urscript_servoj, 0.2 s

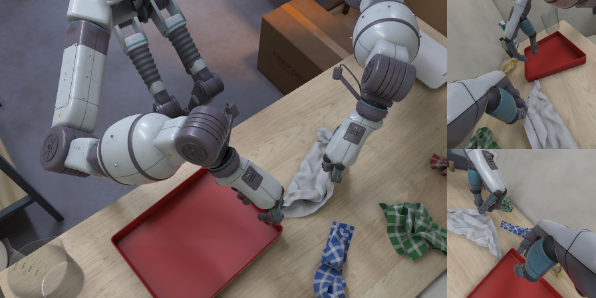R joints 101 40 -36 98 60 -91 16, 844 -224 980, 0 1 -100, 93 38 0, 27, tips 22 34 153, 30 81 154, 6 82 154. L joints 124 29 -74 80 94 -68 -16, 868 -13 957, 1 0 -100, -42 91 0, 0, tips 19 -50 154, 30 -58 154, 4 -59 154. Torso joints 277. Base. Camera 1067 -472 1790, -41 29 -87, 58 81 0
servoj([1.7579, 0.7031, -0.6370, 1.7045, 1.0491, -1.5904, 0.2808]) # right
rq_move(198) # right
set_thumb([0.022, 0.034, 0.153]) # right
set_index([0.030, 0.081, 0.154]) # right
set_middle([0.006, 0.082, 0.154]) # right
servoj([2.1620, 0.4998, -1.2960, 1.3979, 1.6479, -1.1831, -0.2711]) # left
rq_move(255) # left
set_thumb([0.019, -0.050, 0.154]) # left
set_index([0.030, -0.058, 0.154]) # left
set_middle([0.004, -0.059, 0.154]) # left
set_torso([0.277])
set_base([0.000, 0.000, 0.0000])

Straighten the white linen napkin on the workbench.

rq_move(197) # right
set_thumb([0.021, 0.034, 0.153]) # right
servoj([2.1697, 0.5204, -1.3217, 1.4762, 1.6237, -1.1516, -0.2235]) # left
set_thumb([0.026, -0.085, 0.138]) # left
set_index([0.029, -0.038, 0.144]) # left
set_middle([0.007, -0.049, 0.148]) # left
